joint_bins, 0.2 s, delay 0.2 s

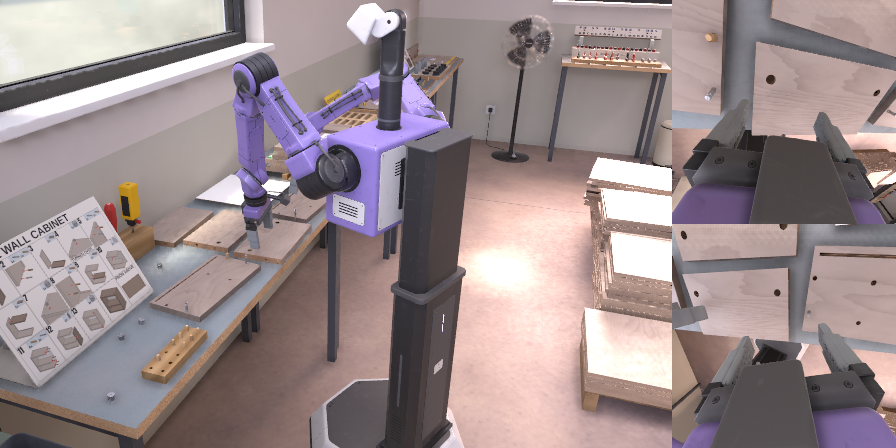R joints 121 32 53 111 -49 -58 47, 455 -52 937, 3 27 -96, 53 -82 -21, 94. L joints 148 10 8 134 -5 -11 35, 377 179 870, 9 -19 -98, 39 -89 21, 94. Torso joints 739. Base. Camera -860 1262 1663, 59 -69 -42, -75 -66 1

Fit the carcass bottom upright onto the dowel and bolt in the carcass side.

120 112 127 114 135 128 134 254 129 128 128 129 128 128 128 255 128 128 128 128
